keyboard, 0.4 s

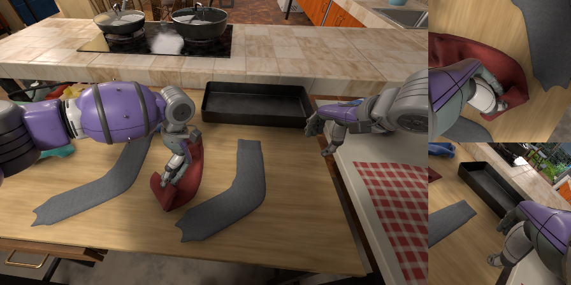R 260 352 312, 0 100 0, -19 0 98, 50, tips 15 15 124, 21 79 125, 4 80 125, -13 80 122. L -129 459 256, -49 61 -62, -38 -79 -48, 6, tips 15 -36 124, 21 -58 125, 4 -57 125, -13 -52 122. Base. Head 0 49. Camera 1304, 0 75 66, 100 0 0

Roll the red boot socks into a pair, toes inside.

R> x1 L> d11 f10 w10 k1 q4 j1 x6 thumb 0 2 1 index 0 -1 1
